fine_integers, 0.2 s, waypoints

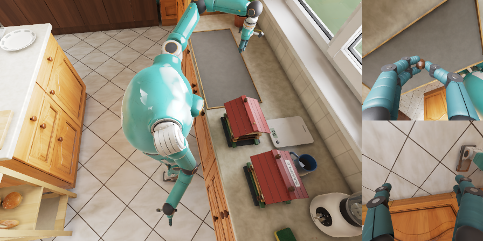R 2 -435 414, 0 0 -100, 0 100 0, 126, tips 0 -75 146, 12 74 147, -12 74 147. L 443 351 1101, 0 0 -100, -44 -90 0, 5, tips 0 11 145, 12 -13 146, -12 -10 146. Base. Camera 73 -559 1866, 1 50 -86, 100 -3 0
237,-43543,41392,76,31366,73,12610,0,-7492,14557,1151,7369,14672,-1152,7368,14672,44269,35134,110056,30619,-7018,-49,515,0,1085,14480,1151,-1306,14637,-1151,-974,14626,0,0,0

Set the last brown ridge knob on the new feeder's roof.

248,-43549,41382,76,31360,77,12610,0,-7487,14560,1151,7360,14675,-1152,7360,14675,46064,29087,111656,30578,-7015,-22,0,0,-929,13448,1152,494,13837,-1152,475,13970,-17,-15,2
